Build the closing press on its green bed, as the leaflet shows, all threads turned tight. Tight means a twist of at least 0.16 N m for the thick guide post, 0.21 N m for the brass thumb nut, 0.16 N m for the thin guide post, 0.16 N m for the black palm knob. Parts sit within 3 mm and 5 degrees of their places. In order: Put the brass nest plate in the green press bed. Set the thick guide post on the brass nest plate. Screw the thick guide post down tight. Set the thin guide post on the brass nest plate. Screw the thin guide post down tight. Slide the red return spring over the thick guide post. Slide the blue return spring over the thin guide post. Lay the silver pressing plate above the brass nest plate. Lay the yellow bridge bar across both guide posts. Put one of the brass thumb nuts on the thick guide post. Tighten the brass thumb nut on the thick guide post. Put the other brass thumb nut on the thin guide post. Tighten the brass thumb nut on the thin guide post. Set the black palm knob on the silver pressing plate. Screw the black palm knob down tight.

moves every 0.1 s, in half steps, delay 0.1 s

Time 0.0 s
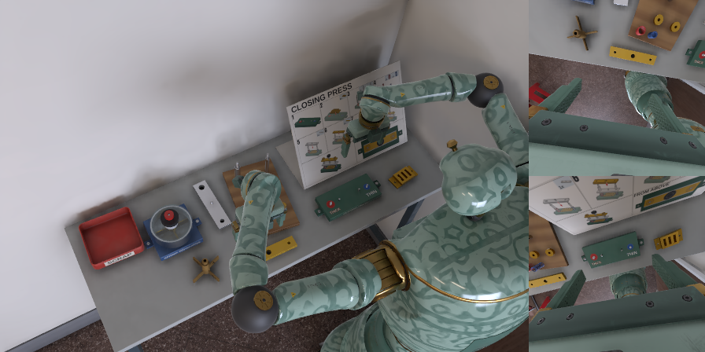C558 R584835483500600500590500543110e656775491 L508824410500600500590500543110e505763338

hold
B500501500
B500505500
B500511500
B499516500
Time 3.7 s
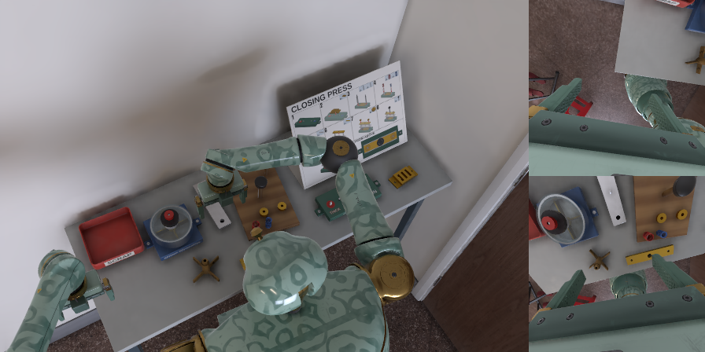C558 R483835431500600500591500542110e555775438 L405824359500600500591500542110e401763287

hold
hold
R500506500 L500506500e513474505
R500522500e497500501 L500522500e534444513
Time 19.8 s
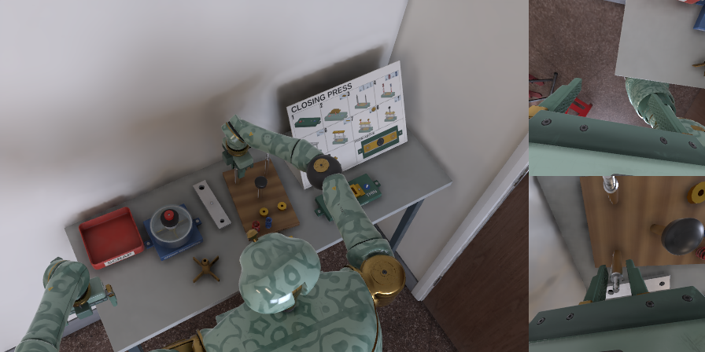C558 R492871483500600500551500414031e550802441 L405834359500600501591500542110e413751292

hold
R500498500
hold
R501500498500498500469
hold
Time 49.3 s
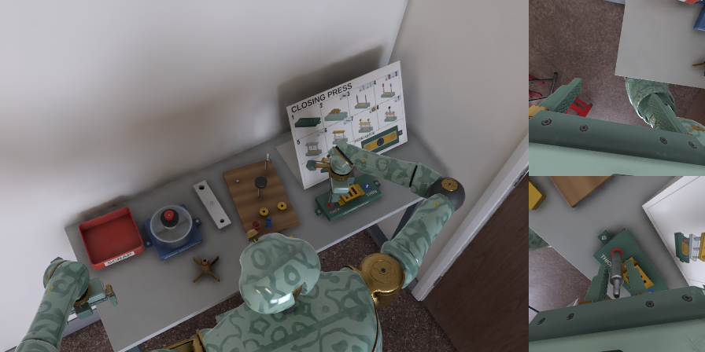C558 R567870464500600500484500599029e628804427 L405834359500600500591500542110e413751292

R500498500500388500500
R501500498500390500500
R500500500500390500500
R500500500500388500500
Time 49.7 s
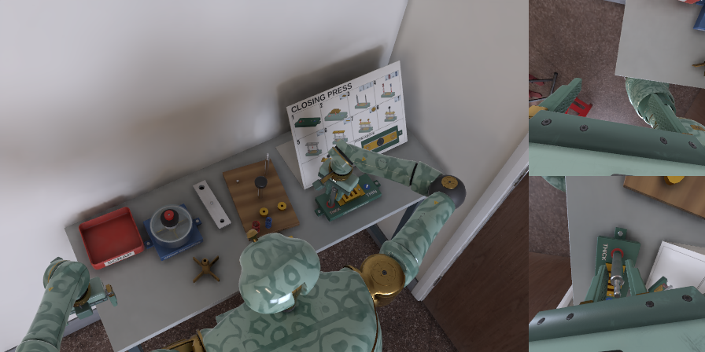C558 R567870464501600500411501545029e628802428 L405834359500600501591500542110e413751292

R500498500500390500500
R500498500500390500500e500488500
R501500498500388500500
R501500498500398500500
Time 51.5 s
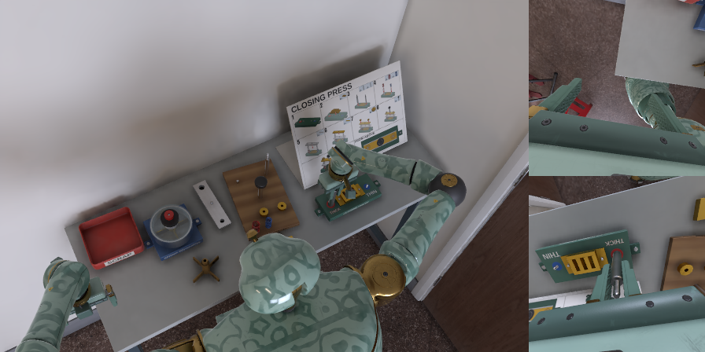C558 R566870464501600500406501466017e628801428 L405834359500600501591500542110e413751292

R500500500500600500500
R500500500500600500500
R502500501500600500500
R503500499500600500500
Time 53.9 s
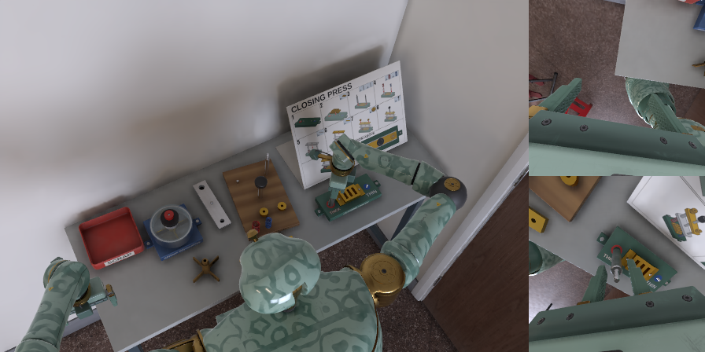C558 R566858464500600500519500598035e629801427 L405834359500600500591500542110e413751292

R481392506500452500500e482452513
R464398513500430500500
R440418523500416500500
R421442533500410500500
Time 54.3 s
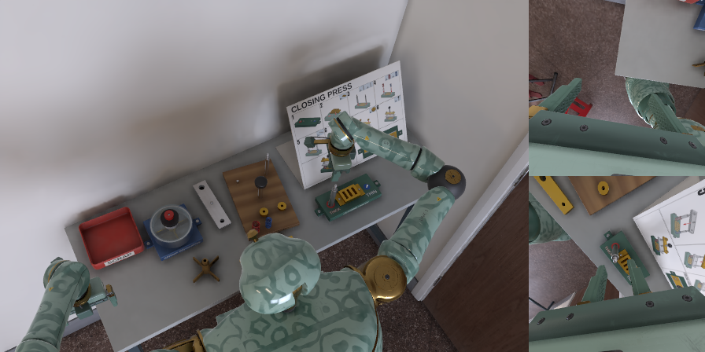C558 R561839466500600500479500598035e625793429 L405834359500600500591500542110e413751292

R412470542501406498500
R410492545501406498500
R413508549502406501500
R416522553501406503500
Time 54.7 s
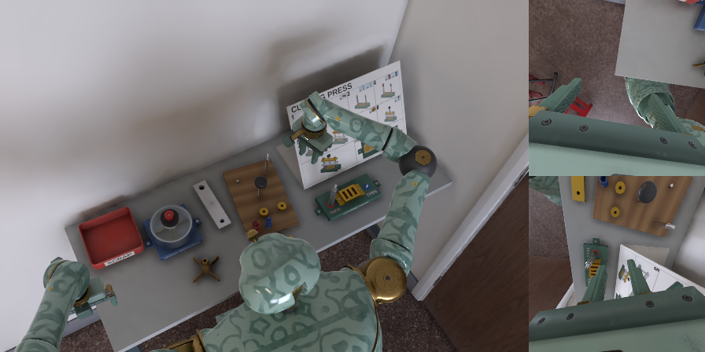C558 R541833475501600499420501560035e606785439 L405834359500600500591500542110e413751292

R416536555502408501500
R420548557504410502500
R426558554504418502500
R440564545502432501500
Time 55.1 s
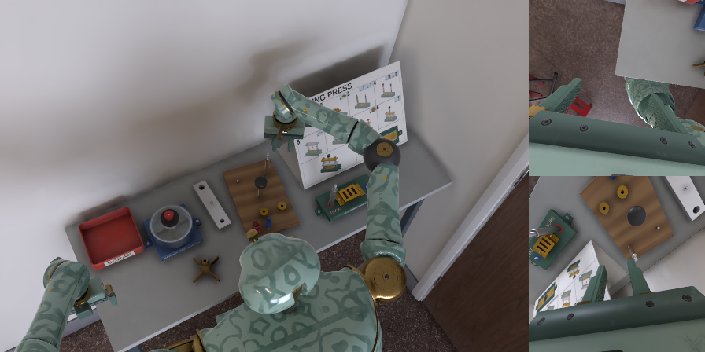C558 R521843488500600499401500489035e579788445 L405834359500600500591500542110e413751292

R462560530502456501500
R484548514504478502500
R497528505
hold
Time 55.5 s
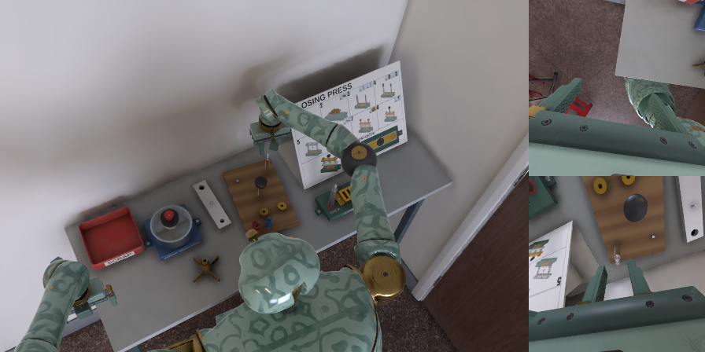C558 R516853492500600500406500467035e572793445 L405834359500600500591500542110e413751292

R500500500500500500500
hold
hold
R500528500500500500492
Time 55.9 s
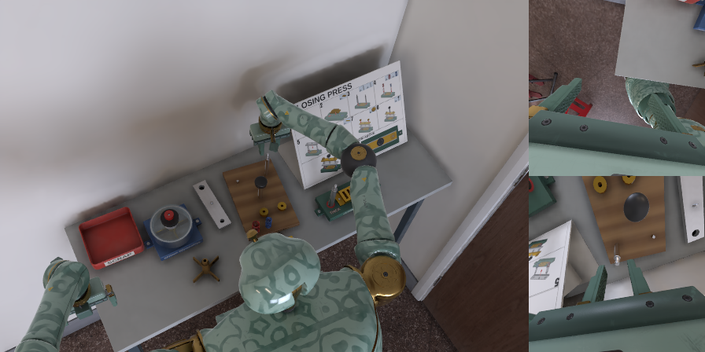C558 R515854492500600500406500467035e571793445 L405834359500600501591500542110e413751292

R500556500
R500570500
R500568500503500499500
R501550498
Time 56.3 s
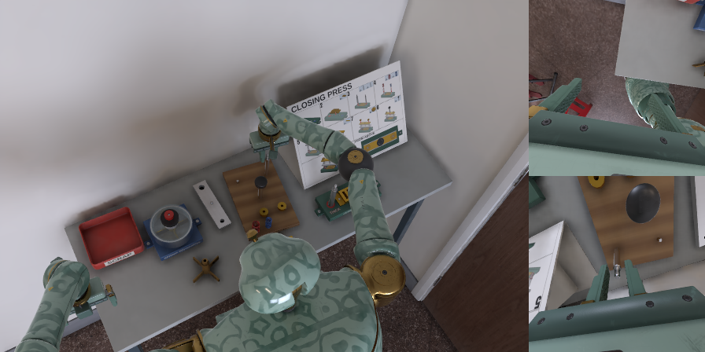C558 R515866492500600499406500467027e571799446 L405834359500600500591500542110e413751292

R501530498
R500512500
R500502500
hold
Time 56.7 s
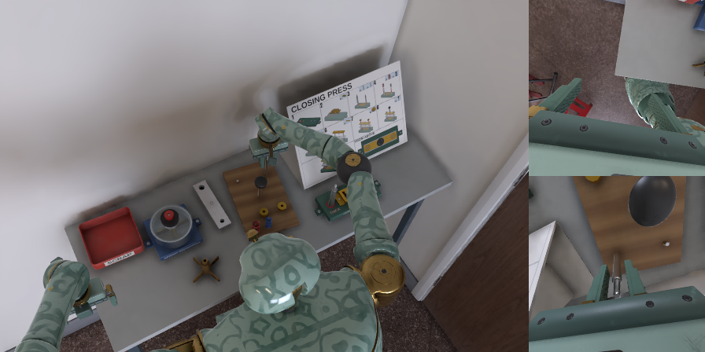C558 R515872492500600501406500467027e570804446 L405834359500600500591500542110e413751292

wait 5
R501498498500500500474
hold
hold
hold
R501486498
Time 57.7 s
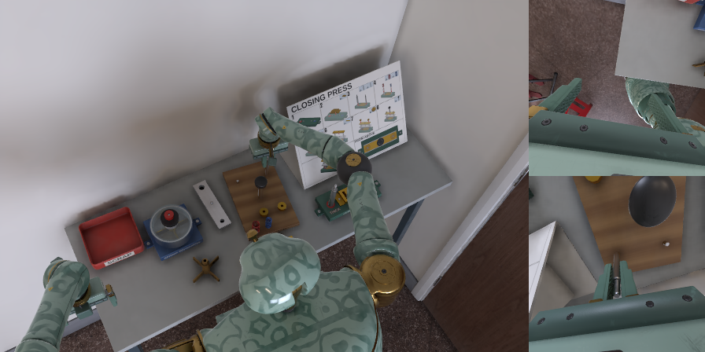C558 R515872492500600500406500467012e570803446 L405834359500600500591500542110e413751292

R503468499500496500500
R513448484500480500500
R535438455500454500500
R563442441498430499500
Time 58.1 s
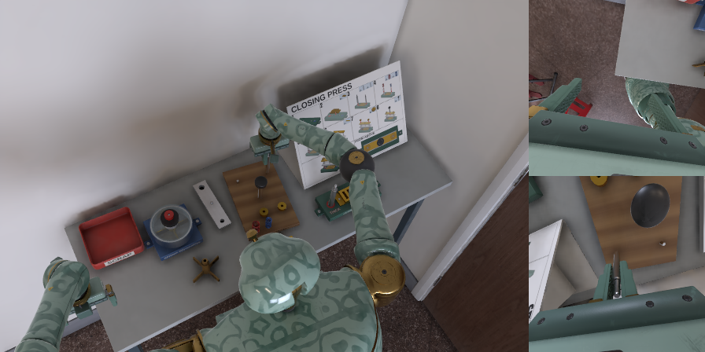C558 R516865491500600501408500461012e573800446 L405834359500600500591500542110e413751292

R589456443498412499500
R602470457497402501500
R608480471497398501500
R609488483498398499500
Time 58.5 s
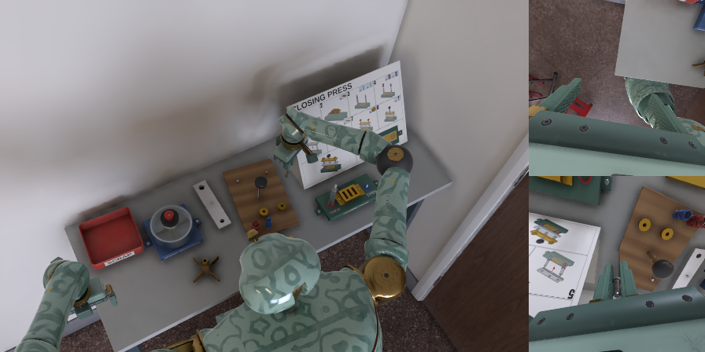C558 R534855480499600501449501414012e597791443 L405834359500600501591500542110e413751292

R607492491499398497500
R607496495498398499500
R607498498498398499500
R611504500500396500500
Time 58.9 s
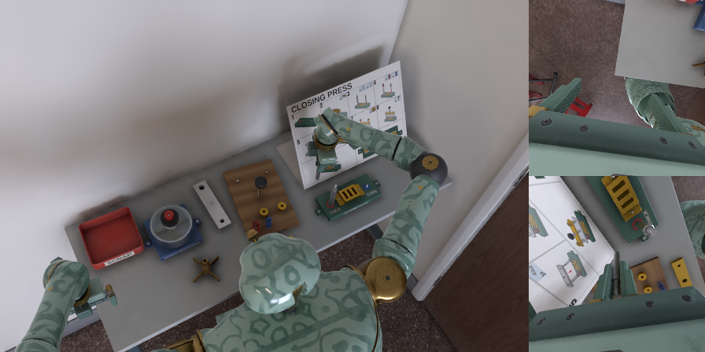C558 R560853478499600500533500405012e620790432 L405834359500600501591500542110e413751292

R614510502501396498500
R614522502501402498500
R610534506500412500500
R593538508500430500500
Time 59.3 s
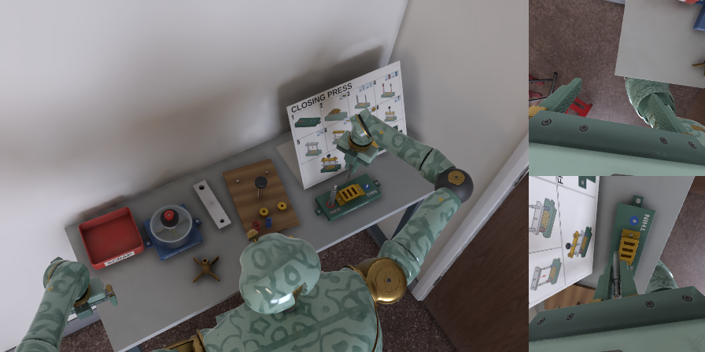C558 R582856479499600499585500447012e630792425 L405834359500600501591500542110e413751292

R566536508501452498500
R538524504501474498500
R513510500501490498500
hold
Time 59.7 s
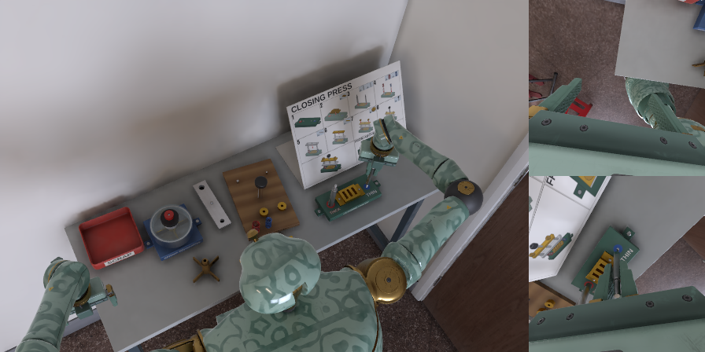C558 R597864480500600499599500484012e635796420 L405834359500600501591500542110e413751292

R500498500
hold
R500502500
R500508500
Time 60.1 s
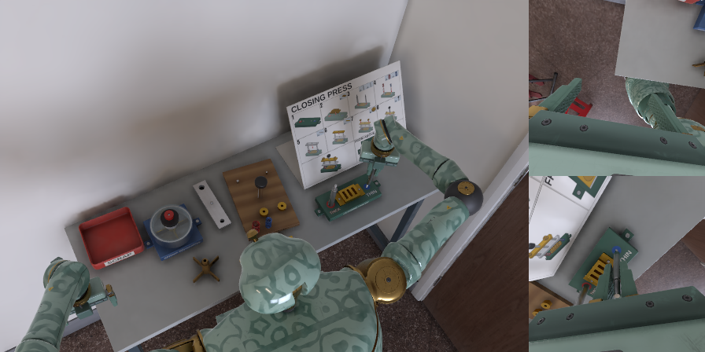C558 R597864481500600499599500484012e635796420 L405834359500600500591500542110e413751292

R500510500497500501500
R500510500
R500508500
R500508500
